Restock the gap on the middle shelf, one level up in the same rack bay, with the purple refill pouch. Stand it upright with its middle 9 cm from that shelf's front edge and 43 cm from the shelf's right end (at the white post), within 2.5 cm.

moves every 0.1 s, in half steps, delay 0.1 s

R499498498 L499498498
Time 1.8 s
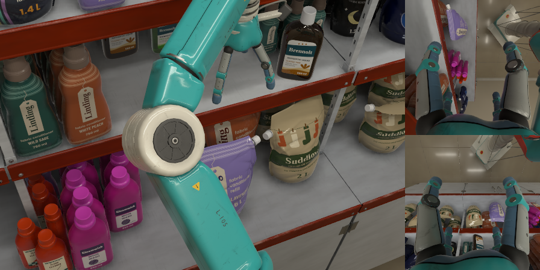C549 R632653388500600500407500537126t500427623i572500623m500572623r428500623e657635330 L522653419499600500593500462126t500573623i573500623m500427623r427500623e495634361

Lt500503499i503500499m500497499r497500499
Lt500512494i512500494m500488494r488500494
Lt500523485i523500485m500477485r477500485
Lt500526480i528500479m500472479r472500479
Lt500520482i522500480m500478480r478500480
Li513500487m500487487
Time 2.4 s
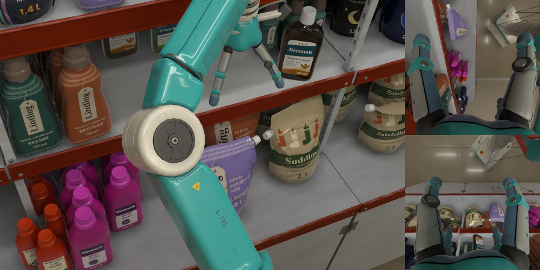C549 R632653388500600500407500537126t500427623i572500623m500572623r428500623e657635330 L522653419499600500593500462126t500594610i592500612m500408612r408500612e495634361

hold
Lt500504496
hold
L500502500502500499500t500501499i498500502m500502502r501500501
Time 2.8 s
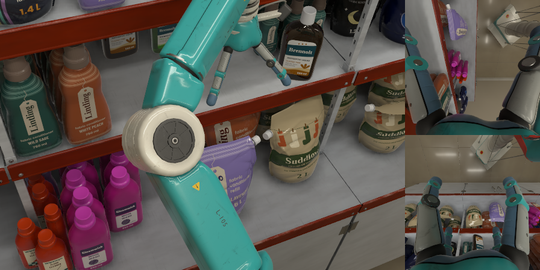C549 R632653388500600500407500537126t500427623i572500623m500572623r428500623e657635330 L522653419499600500593500462126t500600604i603500601m500397601r398500602e495634361

L501526504506496492500t500496504e470526502
L498554510512494487500t500491509i491500509m500509509r508500508e443554505
L495582515517490480500t500500501i500500499m500500499r500500499e423580503
R499496498 L496600520521488476500i502500498m500498498r498500498e416598499
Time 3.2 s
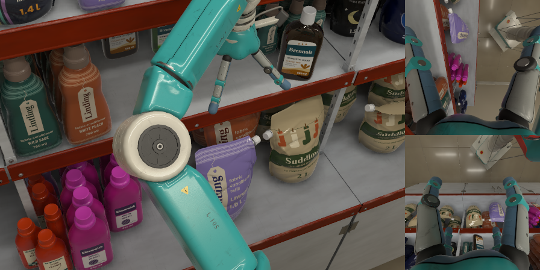C549 R632653388500600500407500537126t500427623i572500623m500572623r428500623e657635330 L523659420504600504593497464126t500599606i598500607m500402607r401500606e489639362

L499608520525488473500r496500496e420606487
L497612518525486471500t500501498
L495614515525486471500t500497501i501500499m500499499r500500499
L495616512526486472500t500495503r501500501
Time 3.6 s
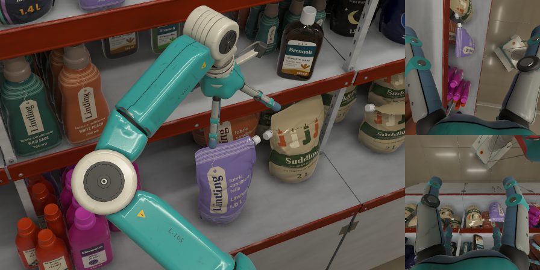C549 R632653388500600500407500537126t500427623i572500623m500572623r428500623e657635330 L523683425523595522595484472126t500600604i599500606m500401606r400500605e472661359

L495616510526484472500t500497502r503500502e453594440
L495618507526484469500e462586432
L493618504526486469500i499500500m500501500e472566429
L490620498528486471500e481536426
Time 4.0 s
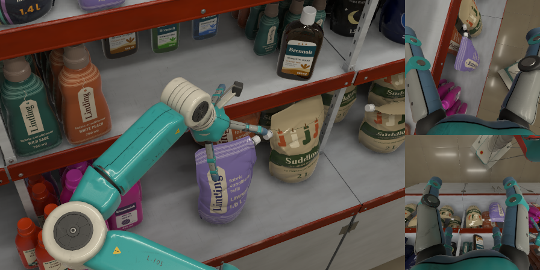C549 R632653388500600500407500537126t500427623i572500623m500572623r428500623e657635330 L522709428539582543592468478126t500596607i599500606m500401606r403500607e461680347

L489616494529486469500t500497502i499500501m500501501r507500505e489506435
L488606489528486471500t500499500i505500495m500495495r499500499e493494453
L488576489520490477500t500500499i504500496m500496496e497500476
L492546494512494484500i502500498m500498498
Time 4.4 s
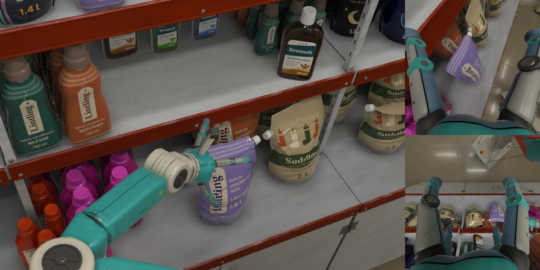C549 R632653388500600500407500537126t500427623i572500623m500572623r428500623e657635330 L521734427549561562585452480126t500594608i597500608m500403608r407500610e458684334

L493532495511496488500i499500501m500501501
L492532494511496491500t500501500i497500502m500503502
L485532498509494492500e504474520
Re503498500 L493532495509498489500t500500501i499500500m500501500r500500501e508456543
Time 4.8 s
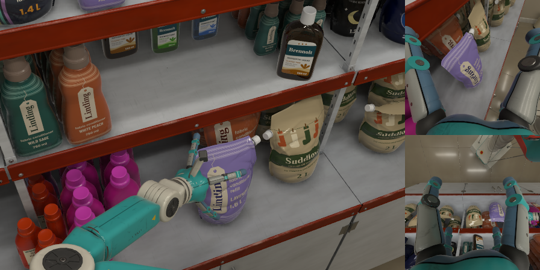C549 R632653388500600500407500537126t500427623i572500623m500572623r428500623e657635330 L519743426553550569581445478126t500595607i598500606m500402607r405500609e458685332

L501536492509500486500t500499500i499500500m500501500r499500499e512464553
L495546491511500482500t500499500i501500500m500499500e520470578
L486552493514496480500t500500499e532474610
L486560493516496478500t500501500m500499499e544498626
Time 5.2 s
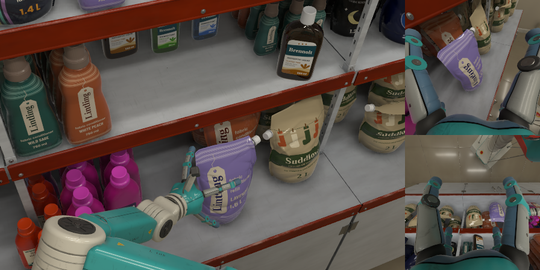C549 R632653388500600500407500537126t500427623i572500623m500572623r428500623e657635330 L518751425556539573575439475126t500595607i596500608m500404608r404500608e461677344

L488564495517496477500i499500500e546538622
L485570495520496474500e549578614
L483576493522496470500e551610601
L486570491520498472500e542618564
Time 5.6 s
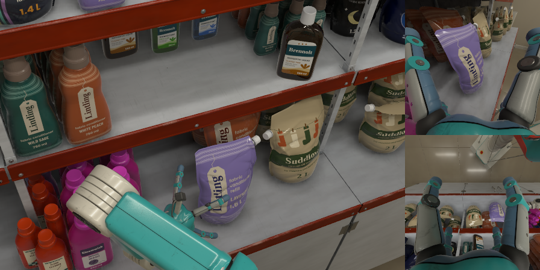C549 R632653388500600500407500537126t500427623i572500623m500572623r428500623e656635330 L514766424559520578564430469126t500596607i596500608m500406610r405500609e471684371

Re506498500 L489558491517498477500m500497497e526608527
L492536494511498485500e511570506
L497514497505498493500
hold
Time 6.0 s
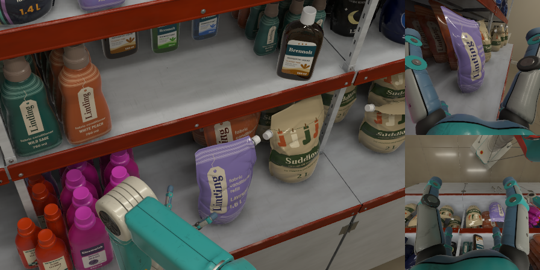C549 R632653388500600500407500537126t500427623i572500623m500572623r428500623e657635330 L512778422560501580552424461126t500596607i595500609m500407611r405500609e478706379

hold
hold
hold
L499496498
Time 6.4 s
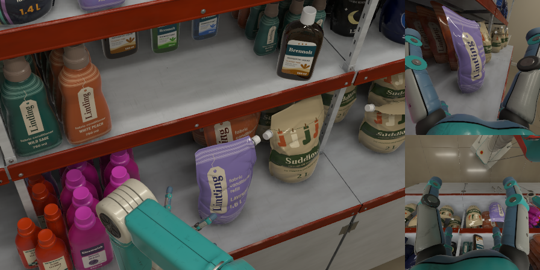C549 R632653388500600500407500537126t500427623i572500623m500572623r428500623e656636330 L512779422560500580551423461126t500596607i595500609m500407611r405500609e478706379

L499494498
hold
hold
L513504518
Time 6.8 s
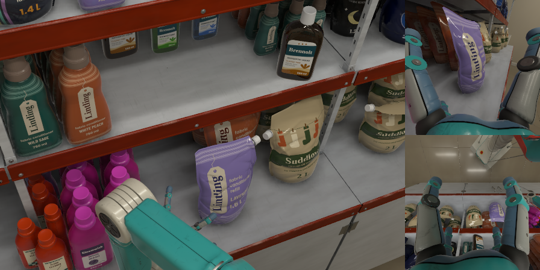C549 R632653388500600500407500537126t500427623i572500623m500572623r428500623e656636330 L512778422560500580551423461126t500596607i595500609m500407611r405500609e477706379

L527512537e508518503
L539516551e507524502
L540516555e515526508
L544514560
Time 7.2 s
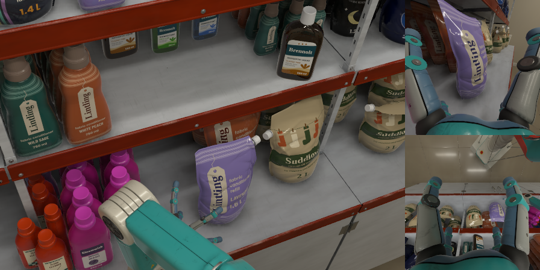C549 R632653388500600500407500537126t500427623i572500623m500572623r428500623e657635330 L517781429560500580551424461126t500596607i595500609m500407611r405500609e479709380

L541508557
L534504545
L525500534t500497502i495500503m500492492r505500503
L521500527t500489509i487500509m500500499r513500509
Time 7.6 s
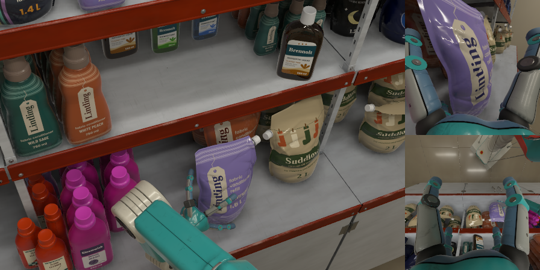C549 R632653388500600500407500537126t500427623i572500623m500572623r428500623e658634330 L526784441560500580551424461126t500596607i595500609m500407611r405500609e484713383

L517498522m500501499
L511498512t500488509i489500508m500502501r511500508
L505496503t500486509i487500508r513500508
Lt500486507i487500506m500499498r513500506
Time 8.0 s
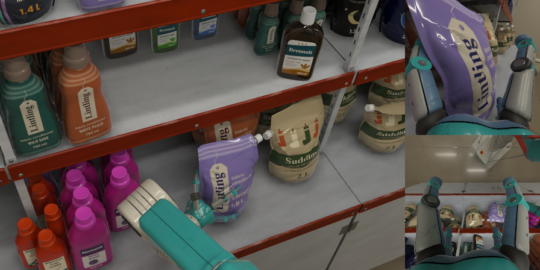C549 R632653388500600500407500537126t500427623i572500623m500572623r428500623e658634330 L529784446560500580552424461126t500585616i583500617m500407612r417500617e486715385

Lt500488504i486500504m500488487r514500504
Lt500492502i488500502r514500503
Li488500501r498500499
Li487500501r495500499
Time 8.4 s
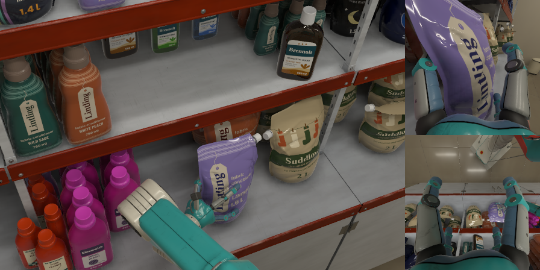C549 R632653388500600500407500537126t500427623i572500623m500572623r428500623e658634330 L529784446560500580552424461126t500570623i569500623m500402607r427500621e486714385

Lt500499500i487500500
Lt500499500i488500500r496500499
Lt500498500i488500500
Li487500500
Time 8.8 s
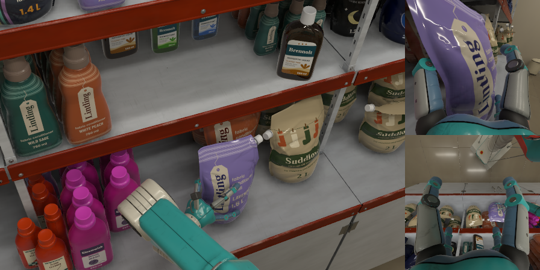C549 R632653388500600500407500537126t500427623i572500623m500572623r428500623e658634330 L529784446560500580551423461126t500567623i556500623m500399603r420500619e486714385

Li499500501
L502500499r501500500
Lt500501499
Lt500505500i485500500m500502503r514500506
L503498500t500510498i498500500m500497497r503500502
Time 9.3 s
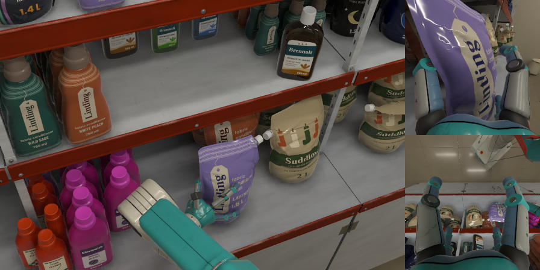C549 R632653388500600500407500537126t500427623i572500623m500572623r428500623e658634330 L529784446560500580551424461126t500566623i557500623m500399603r420500619e487715385

Lt500505500i499500500m500501501r506500503
L503498503t500501500i501500500m500504503r501500500
Lr501500500
Lm500505504
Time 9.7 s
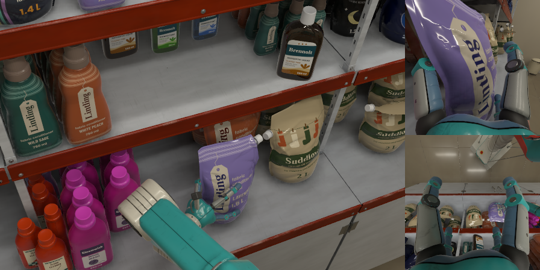C549 R632653388500600500407500537126t500427623i572500623m500572623r428500623e658634330 L529784446560500580551424461126t500573623i558500622m500401606r422500620e487715385

Li498500501m500506504
Lm500506503r500500501
Lm500505503r500500501
Lt500505498i498500501m500505504r501500500
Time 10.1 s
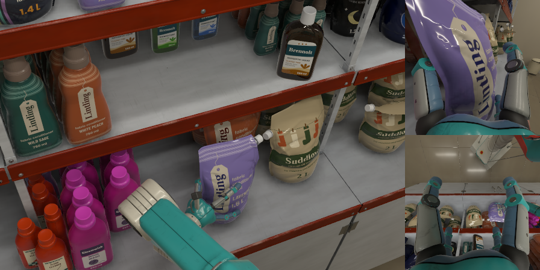C549 R632653388500600500407500537126t500427623i572500623m500572623r428500623e658634330 L529784446560500580551423461126t500572623i559500623m500410612r420500619e487715385

Li499500500m500505504r501500500
Lr501500500
Lt500502499i499500500m500505503
Lm500506504
L502496499500500500500
hold
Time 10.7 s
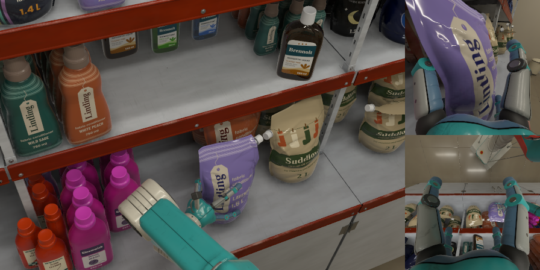C549 R632653388500600500407500537126t500427623i572500623m500572623r428500623e658634330 L529784446560500580551423461126t500577621i560500623m500414615r420500619e487715385

Lm500505504
Lt500495502i492500501m500506503r507500503
Lt500481506i471500499m500526509r528500508
Lt500496502i495500500m500502501r505500503
Lt500499500i501500500r498500499
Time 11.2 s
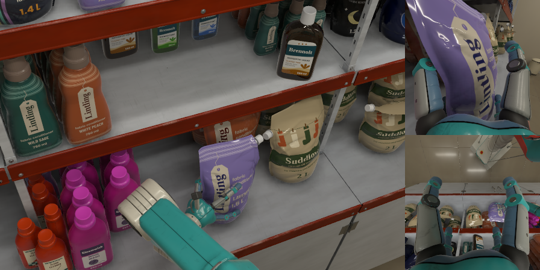C549 R632653388500600500407500537126t500427623i572500623m500572623r428500623e658634330 L529784446560500580552423462126t500571623i555500623m500419618r423500620e487714385

hold
Lt500500499i503500500m500498499
Lt500496500
hold
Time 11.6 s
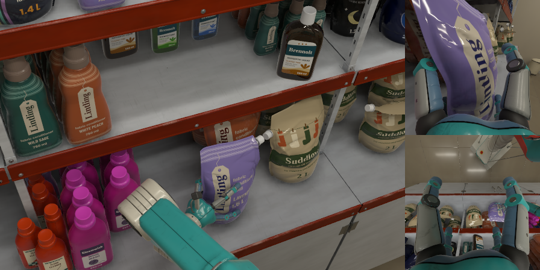C549 R632653388500600500407500537126t500427623i572500623m500572623r428500623e658634330 L529784446560500580551423462126t500570623i556500623m500416616r421500619e487714385

Lt500496500m500501500
Lt500497500
Lm500499500
Lm500499499
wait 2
Lt500491502i480500500m500517508r519500507
Lt500502499i497500500m500501501r502500501
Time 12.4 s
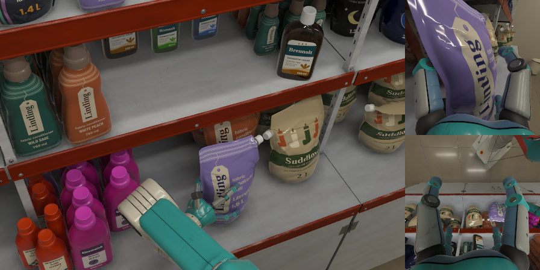C549 R632653388500600500407500537126t500427623i572500623m500572623r428500623e658634330 L529784446560500580551423461126t500563623i557500623m500414614r420500619e487714385

Lt500501499i495500500m500502502r504500502
Lt500503499i502500500m500495498r498500499
hold
Lt500499500m500498499
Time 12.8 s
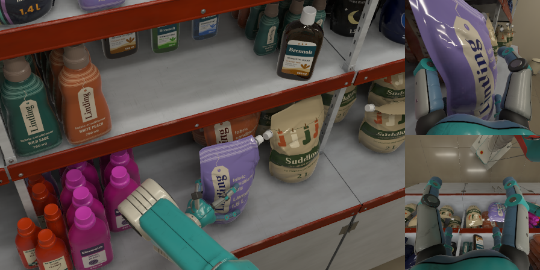C549 R632653388500600500407500537126t500427623i572500623m500572623r428500623e658634330 L529784446560500580551423462126t500563623i555500623m500415615r421500620e487714385

Lt500499500
L500498500t500498501i491500500m500509504r508500503
Lt500483502i471500497m500529511r529500508
Lt500500499i495500500m500505504r504500503
Lt500504499i503500500m500495498r496500499
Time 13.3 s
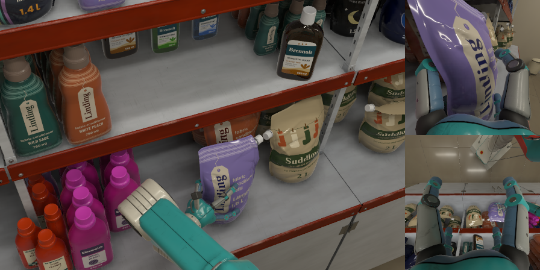C549 R632653388500600500407500537126t500427623i572500623m500572623r428500623e658634330 L529784446560500580551423462117t500554625i547500623m500424619r427500622e487715385

Lt500508498i507500500r494500497
hold
Lt500499500
Lt500497500
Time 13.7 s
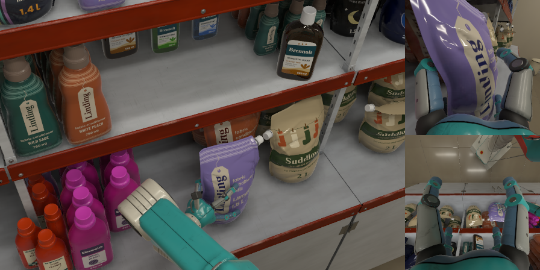C549 R632653388500600500407500537126t500427623i572500623m500572623r428500623e658634330 L529784446560500580551423462126t500561623i553500623m500415616r421500619e487714385

Lr499500500
Lt500499500r499500500
Lt500501500
hold
Lt500501500
Lt500502500i498500500m500503501r504500502
Lt500489502i477500498m500522509r525500508
Lt500504500i498500500m500502501r504500502
Lt500502500i499500500m500502502r500500501
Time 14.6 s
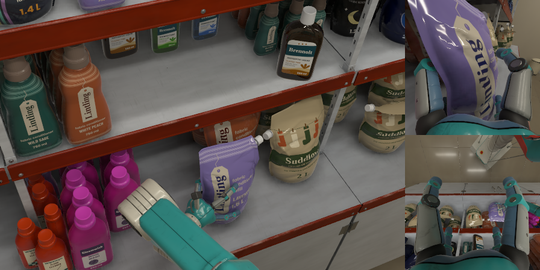C549 R632653388500600500407500537126t500427623i572500623m500572623r428500623e658634330 L529784446560500580552423462126t500558624i551500623m500418617r421500620e487714385

Li503500500m500494497r497500499
hold
hold
Lt500499499
Lm500499499
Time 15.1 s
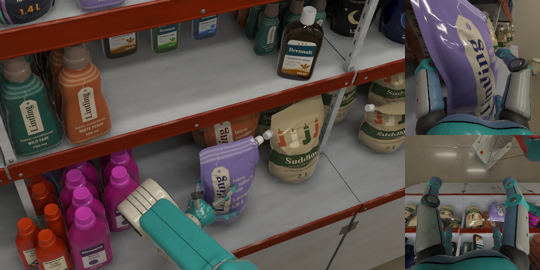C549 R632653388500600500407500537126t500427623i572500623m500572623r428500623e658634330 L529784446560500580551423462126t500560623i551500623m500416616r420500619e487714385

hold
Lm500499499
Lm500498499
Lt500501500
Lt500500501i491500500m500505503r511500504
Lt500484502i471500496m500526510r532500509
Lt500500501i495500500m500504503r506500503
Lt500504499i502500500m500501501r497500499
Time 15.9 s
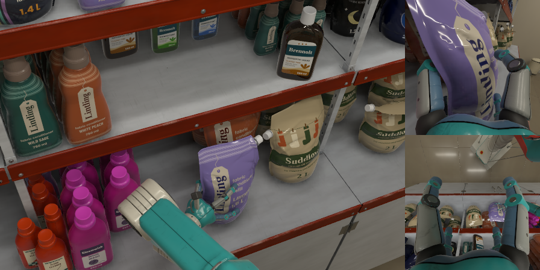C549 R632653388500600500407500537126t500427623i572500623m500572623r428500623e658634330 L529784446560501580552423462116t500552624i543500623m500423619r427500622e487714385

Lm500492496
Lt500503499m500496498
Lt500499500
Lt500497500m500499499
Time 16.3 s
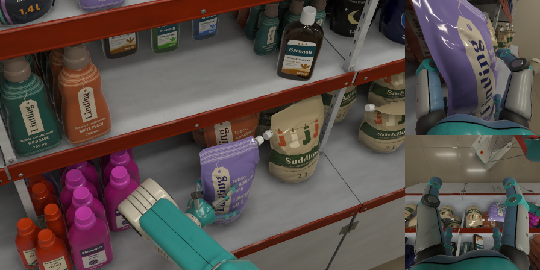C549 R632653388500600500407500537126t500427623i572500623m500572623r428500623e658634330 L529784446560500580551423462126t500560623i549500623m500416616r422500620e487714385

Lt500499500
Lt500501500
Lm500498499
Lr501500500
Lm500498499
Lt500495502i485500499m500512506r517500506
Lt500480501i466500492m500532511r538500508
Lt500467498i452500482m500551510r558500504
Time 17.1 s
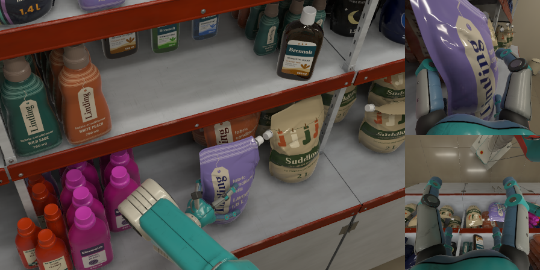C549 R632653388500600500407500537126t500427623i572500623m500572623r428500623e658634330 L529784446560500580551423462126t500559624i548500623m500415615r422500620e487714385

Lt500508498i503500500m500494497r495500498
Lt500508499i492500499m500518504r509500501
Lt500492499i475500492m500540503r533500501
L503498500t500471496i454500478m500562497r558500496
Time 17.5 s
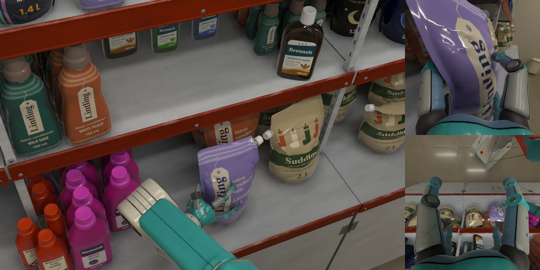C549 R632653388500600500407500537126t500427623i572500623m500572623r428500623e658634330 L529784446560500580551423462115t500554624i540500623m500426620r430500623e487714385

Lt500467493i454500474m500561490r560500490
Lt500470492i458500475m500554486r559500487
Lt500472491m500545484r558500485
Lt500473491i465500478m500543483r557500483
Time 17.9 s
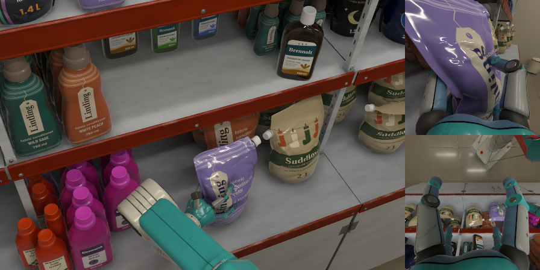C549 R632653388500600500407500537126t500427623i572500623m500572623r428500623e658634330 L529784446560501580552424462073t500542623i522500619m500455624r441500625e487714385

Lt500469488i461500475m500545480r559500479
Lt500469488m500544480r559500478
Lt500469488i461500473m500544480r558500477
Lt500470488i462500472m500544480r558500477
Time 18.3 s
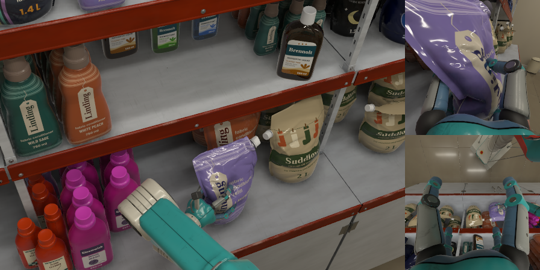C549 R632653388500600500407500537126t500427623i572500623m500572623r428500623e658634330 L529784446560501580552424462065t500538622i517500620m500459622r445500624e487714385

Li462500471m500544479
Lt500471488
Li463500470m500544479r558500476
Lt500471487
hold
hold
Lt500471488
hold
Li463500469
hold
Lm500544478
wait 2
L501496502
L504500505
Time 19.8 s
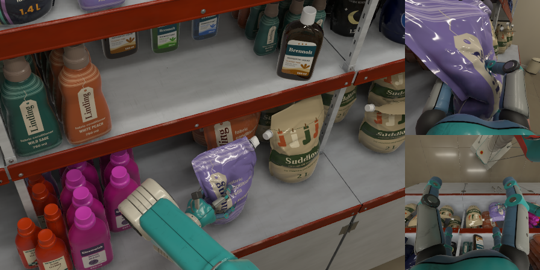C549 R632653388500600500407500537126t500427623i572500623m500572623r428500623e658634330 L529784446560501580552424462060t500535622i513500621m500461622r446500624e487714385

L505502506
L508502506
L508504506m500543479
L507504508t500471487
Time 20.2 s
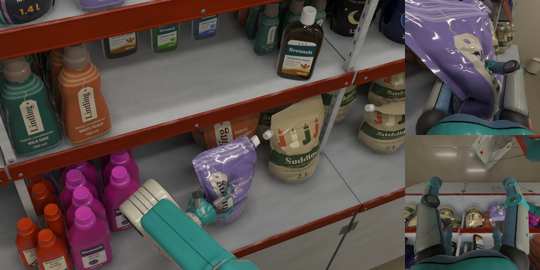C549 R632653388500600500407500537126t500427623i572500623m500572623r428500623e658634330 L530785447560501580552424461059t500535622i513500621m500462622r447500624e487715386

L505504506
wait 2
Lr557500476
L504500502
L504498502i463500468
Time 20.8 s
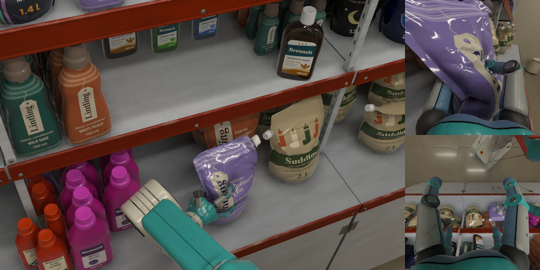C549 R632653388500600500407500537126t500427623i572500623m500572623r428500623e658634330 L531785448560501580552423462059t500535622i513500621m500463622r447500624e488716386

L504494502
L504488502
L504480499
L506470489
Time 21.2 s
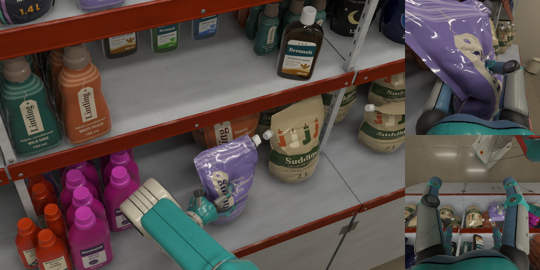C549 R632653388500600500407500537126t500427623i572500623m500572623r428500623e658634330 L531784448560501580552423462059t500535622i512500621m500463622r447500624e487715386

L510454478e486466499
L512430471
L508408469505498496500i465500469
L502386472
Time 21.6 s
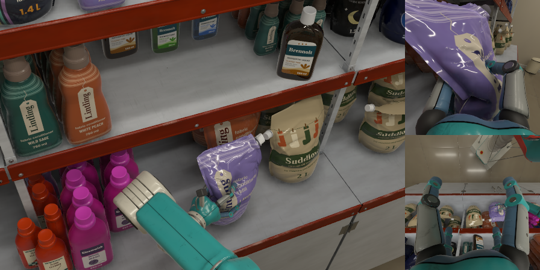C549 R632653389500600500407500537126t500427623i572500623m500572623r428500623e657635330 L532777444560502580553423463058t500534622i511500620m500462622r446500624e484707385

L499382477505498496500
L497380484506498495500
L497384484506498495500
L497384484
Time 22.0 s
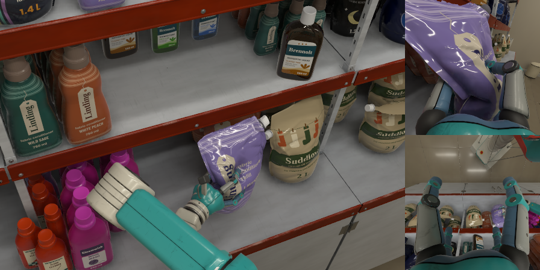C549 R632653388500600500407500537126t500427623i572500623m500572623r428500623e657635330 L532755439558500581552423463058t500534622i511500620m500462621r446500624e474690376

L497384481505500496500r559500476
L497384481505498496500
L497384484505498496500
L497384484505498496500
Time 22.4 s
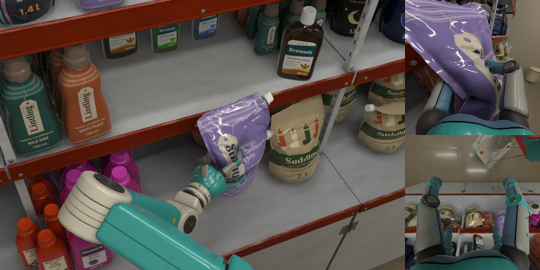C549 R632653388500600500407500537126t500427623i572500623m500572623r428500623e657635330 L531732436557498582552424462058t500534622i510500620m500462622r446500624e467677360

L495382486506498495500
L492382488506496495500e485484422
L492386494505496496500e488494428
L491398502505496496500
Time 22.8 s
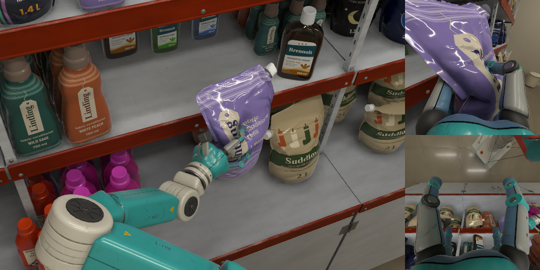C549 R632653388500600500407500537126t500427623i572500623m500572623r428500623e657635330 L530709434555495584552424462058t500534622i510500620m500462622r446500624e462671343

L491414508503496497500
L492434512503496497500
L494452508
L498472501
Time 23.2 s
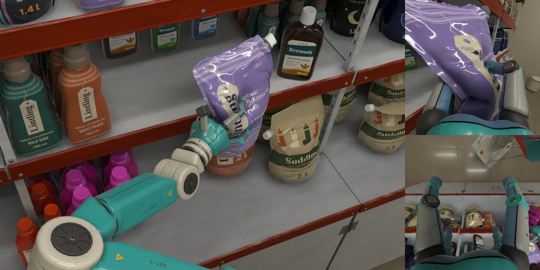C549 R632653388500600500407500537126t500427623i572500623m500572623r428500623e657635330 L527693436552495585553423463057t500533622i510500620m500462622r445500624e461670334

hold
hold
Lm500543479
hold
